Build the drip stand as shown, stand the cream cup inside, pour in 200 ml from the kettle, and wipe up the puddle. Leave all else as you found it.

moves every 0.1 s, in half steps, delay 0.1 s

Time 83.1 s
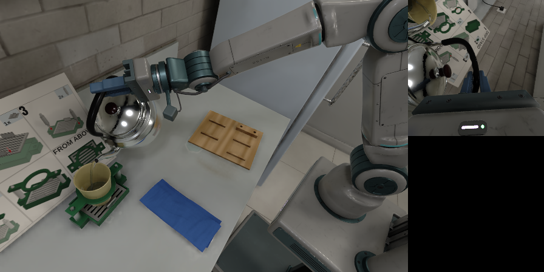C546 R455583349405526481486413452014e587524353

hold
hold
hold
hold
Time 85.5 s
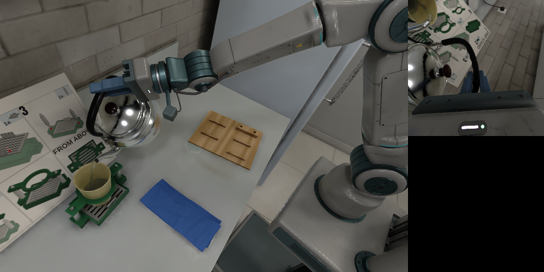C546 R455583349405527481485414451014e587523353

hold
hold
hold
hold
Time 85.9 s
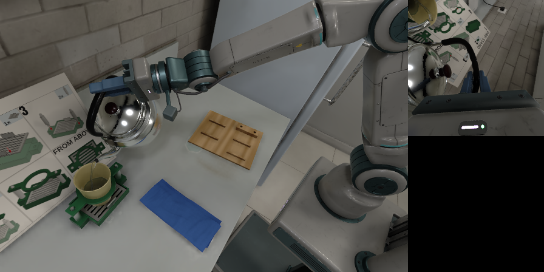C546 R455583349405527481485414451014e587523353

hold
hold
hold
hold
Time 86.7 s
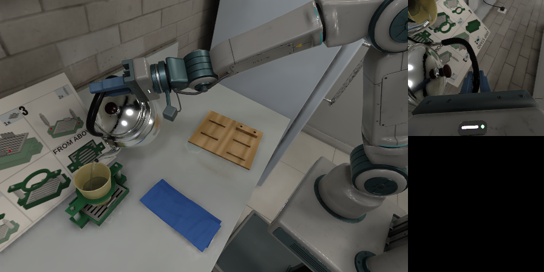C546 R455583349405527481485414451014e587523353

hold
hold
hold
hold
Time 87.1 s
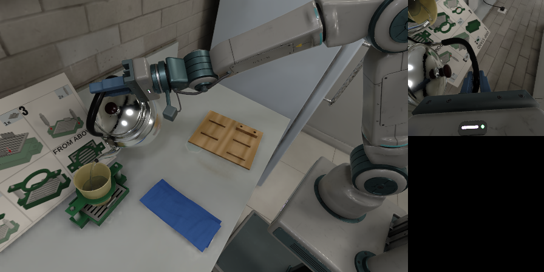C546 R455583349405527481485414451014e587523353

hold
hold
hold
hold
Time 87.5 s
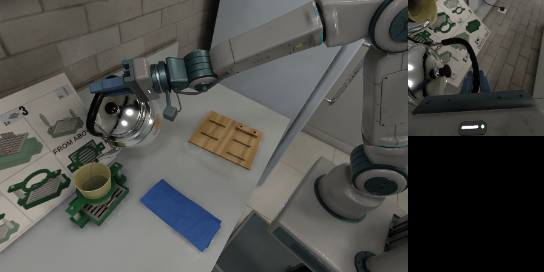C546 R455582349405527481485414451014e587523353

hold
hold
hold
hold
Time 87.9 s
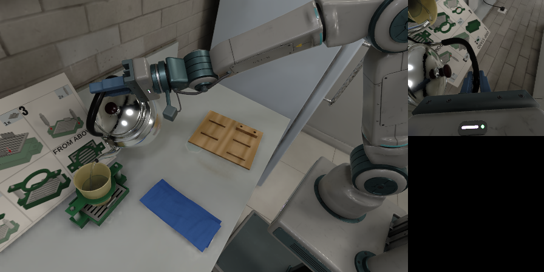C546 R455582349405527481485414451014e587523353

R502496499
hold
hold
hold
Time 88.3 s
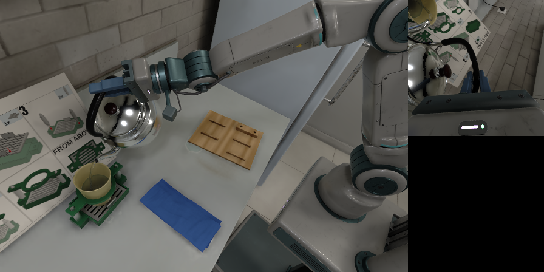C546 R455583349405527481485414451014e587523353

hold
hold
R505496504500500500500
R507496510497500502500
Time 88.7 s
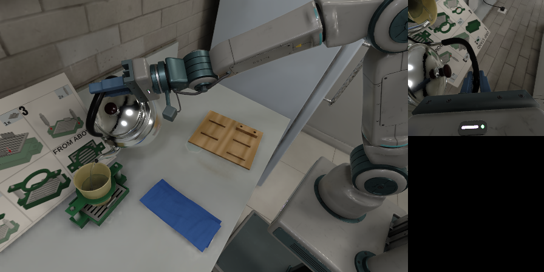C546 R455583349405527481485414451014e587523353

R509500520491500504500
R511502529485500506500
R513504532480500507500
R512502531482500505500e499510533
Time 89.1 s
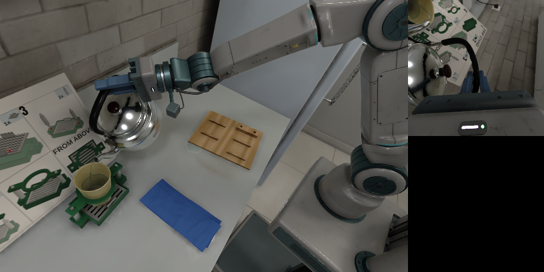C546 R457583353405521479489409461014e586524356

R511502522488500504500e500508527
R506500515492500503500e499506516
R505496507e498502504
hold
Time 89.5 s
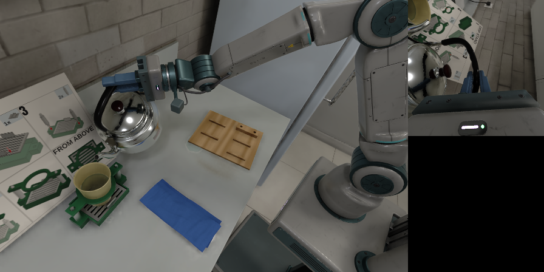C546 R458584358404516477492405470014e586526361

R503496500500500500500
hold
hold
hold
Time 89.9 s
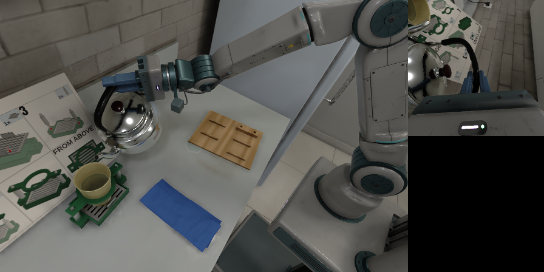C546 R458584358404516476492405471014e586526362

hold
hold
hold
hold
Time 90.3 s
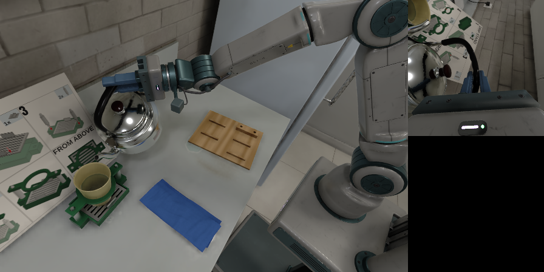C546 R458584358404516476492405471014e586526362

hold
hold
hold
R504488509498500501500
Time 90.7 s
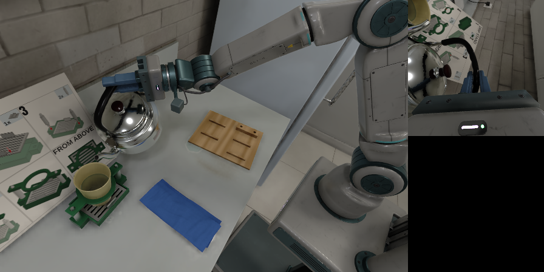C546 R458584358404516476492405471014e586526362

R504484524497502502500
R506478547495504503500
R507476566493506505500
R509482582489508505500
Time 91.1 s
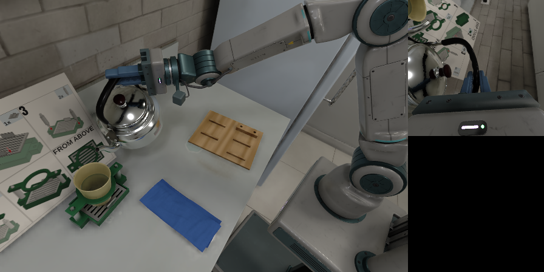C546 R459582364403513478492404475014e587526363

R510488588487508506500
R510496591486508505500
R510494591489508505500
R509498589489506505500
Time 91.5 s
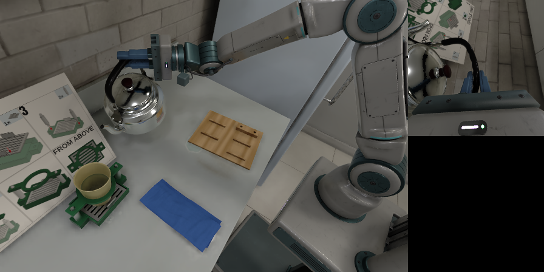C546 R460580383402508482495401485014e588528370

R509502589487506506500
R509510586486508508500
R511516585487508506500
R509524582489506505500
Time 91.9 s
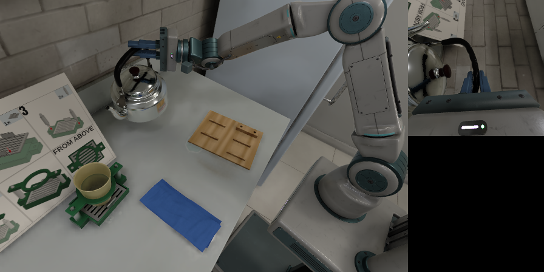C546 R462582402401502486499400494014e587533379

R509530582487506506500
R508538577487506506500
R508542575489504505500
R509544572489504505500
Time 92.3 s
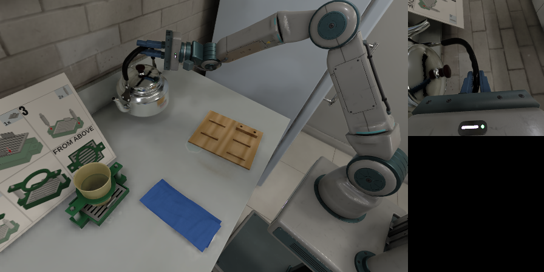C546 R463590419401497490503400503014e585541388

R509544569489504505500
R507544559489504505500
R506544547492504503500
R504544527495502503500
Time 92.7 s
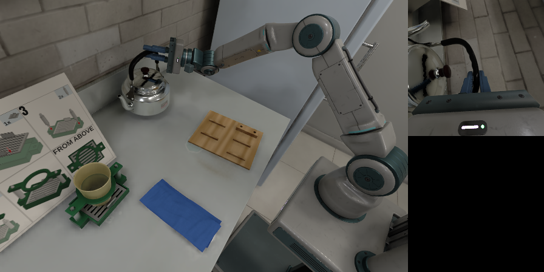C546 R465599432401493493506401509014e583552397

R502540510
R503534500
R502526499
R502520499
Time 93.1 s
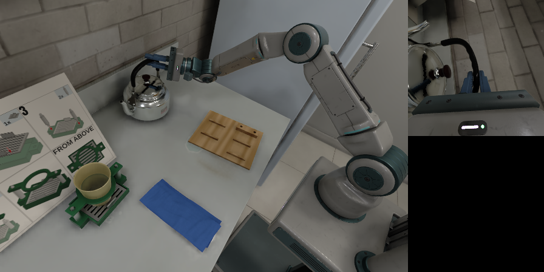C546 R465609436401492494508401510014e581559401

R502516499
R502506499
R500504497497500500500
R500502497
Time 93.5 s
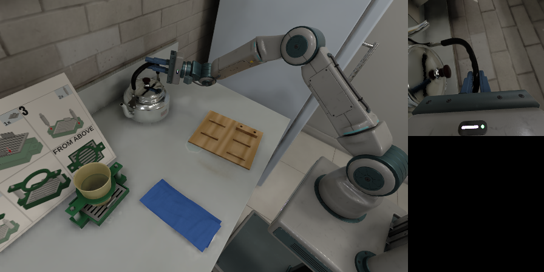C546 R465612436401491494509401511014e580562403

hold
R502502499502500499532
hold
hold
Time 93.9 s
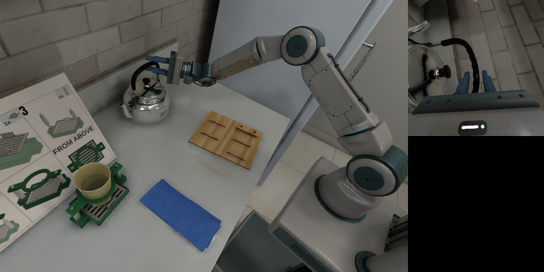C546 R465612436401491494509401512043e580562403

R500502500
hold
R513502501
R528502502
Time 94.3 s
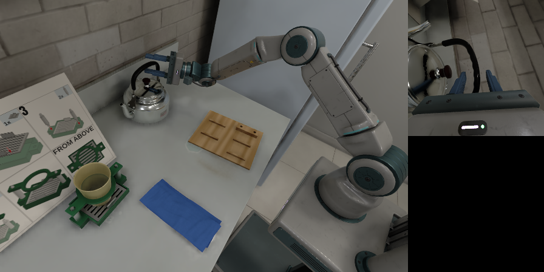C546 R465612435401491494508401512046e580562402

R554502504
R573506503499498498460
R575512492491496494460
R563518478483494490466
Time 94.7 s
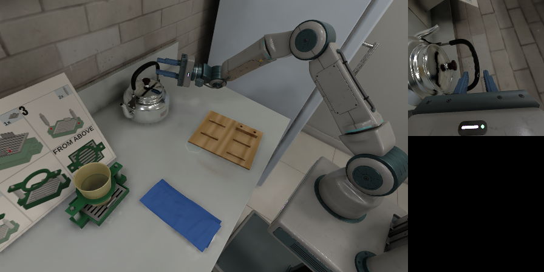C546 R478614436401492494507401513019e585557404

R550524460475492486500
R546528451471492484500
R546528448467492481500
R545530446466492480500
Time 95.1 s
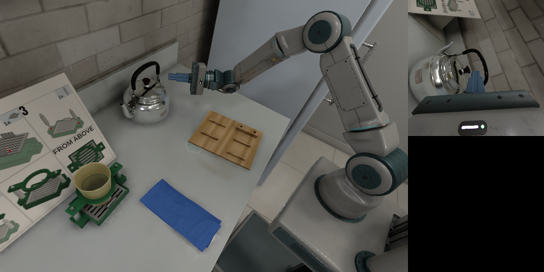C546 R489619427401501489496405531000e591551403

R545530446468492479500
R547530445469492477500
R547532445468494476500
R549532444468496476500
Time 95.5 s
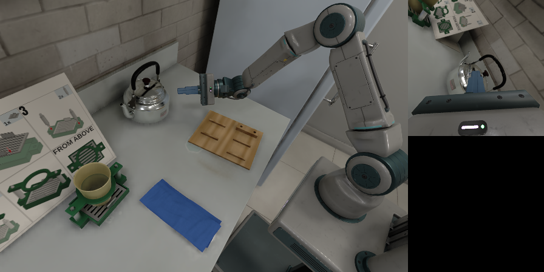C546 R498625415403513482479417552000e596545400

R549532444468496476500
R549530444470498475500
R549530444470498475500
R550532443472500474500
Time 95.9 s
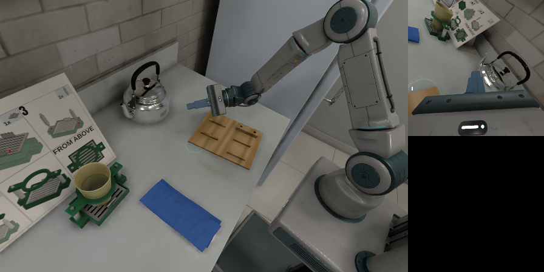C546 R509632403407526475464436568000e599540398

R551532444472502474500
R551532444472502474500
R552532442473504472500
R552534442475504471500
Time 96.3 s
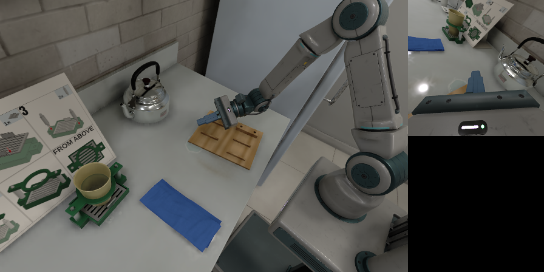C546 R519639391412538470455460580000e601537395

R552534442475506471500
R553532443475506471500
R551530444477508470500
R548528449480508472500
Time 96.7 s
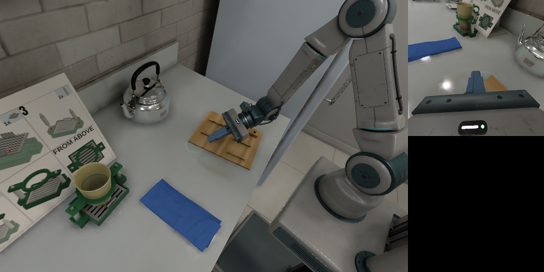C546 R531646378420549465453485587000e601534391

R534522461486506480500
R523514477491504487500
R511506488
hold
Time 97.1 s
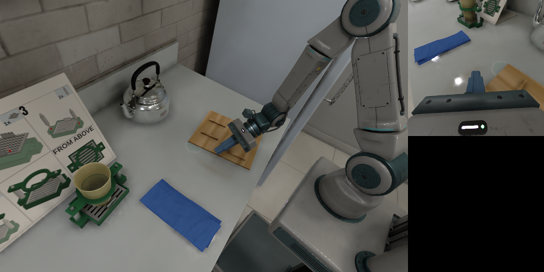C546 R537650371426556464456500590000e601532389

R500500500
hold
hold
hold
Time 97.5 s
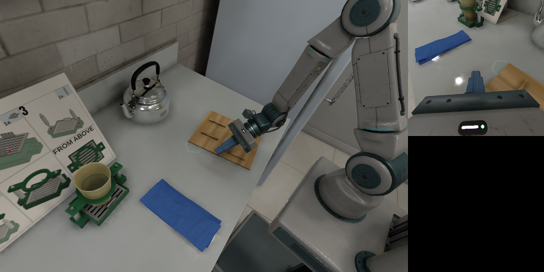C546 R537650371426556464456500590000e601532389

R498502501
R497502500
hold
hold
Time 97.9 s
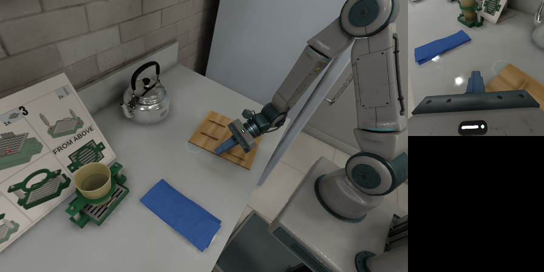C546 R537650371426556463456500590000e601532389

hold
R501512502
R501524502
R501538504
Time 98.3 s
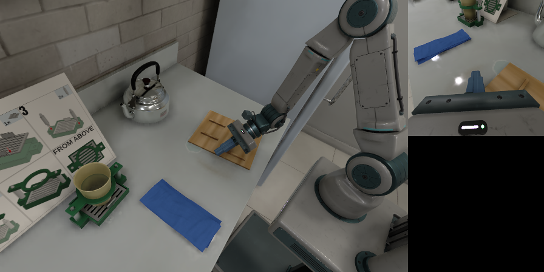C546 R537652371426556464456500590000e600533390

R502544506
R506536513
R509520520
R513508525
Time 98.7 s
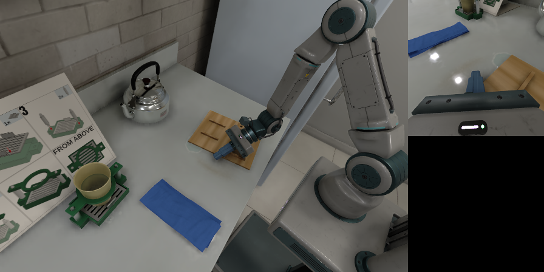C546 R538660373426556463456500590000e597540396

R513502530
R518500539
R520500549
R524500554
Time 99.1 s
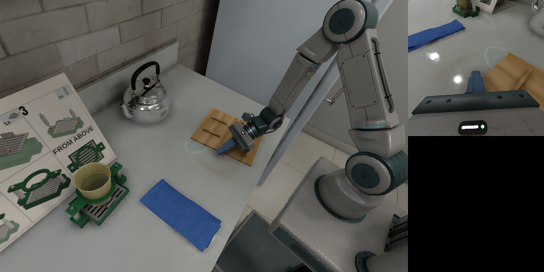C546 R541660380426556464456500590000e600541399

R524500554
R518500543
R513502530
R506502515
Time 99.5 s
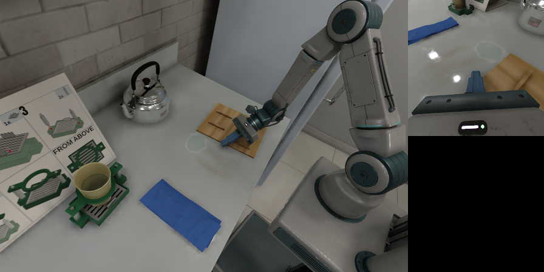C546 R545660390426556463456500590000e604542402

hold
hold
R499490498
R497478492
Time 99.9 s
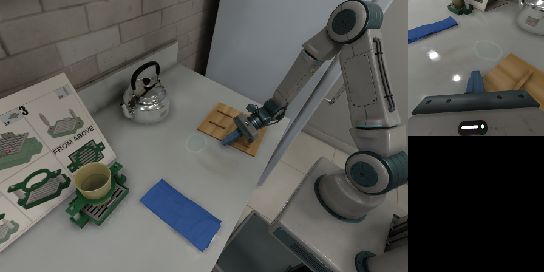C546 R546660391426556463456500590000e605542402

R489462478500498500500
R482458461500496500540
R469470439500492500540
R461486417500488500540
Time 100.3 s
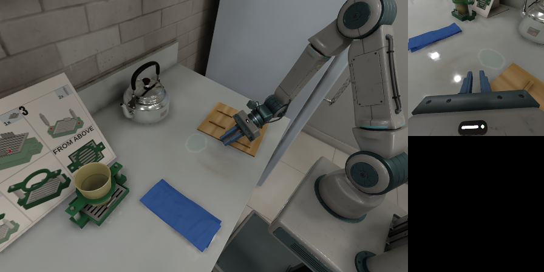C546 R543653386427556462454500589031e605536396

R453494406500486500536
R453496401500486500500
R453496399500486500500
R453496399500486500500
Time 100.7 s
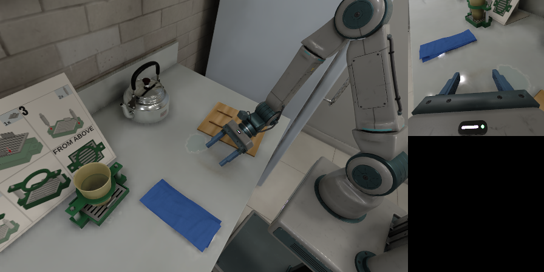C546 R533651366431557455445500584076e598534390

R453496399500486500500
R451496400500486500500
R451496400500486500500
R454496400500486500500
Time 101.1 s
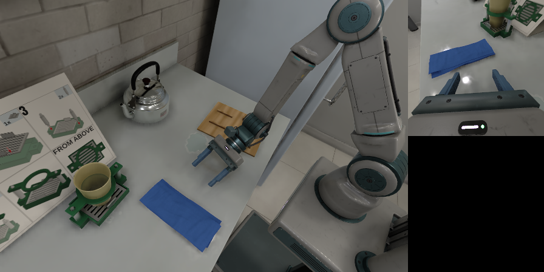C546 R523651344436557448437500578076e589534382

R458496409500488500500
R463496423498490501500
R474496445498492501500
R486498466500494500500
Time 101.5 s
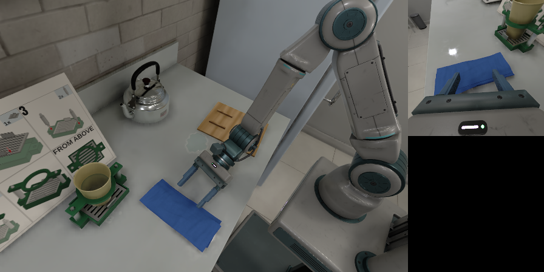C546 R515650326441556443431500572076e580536375

R494498485
hold
hold
hold
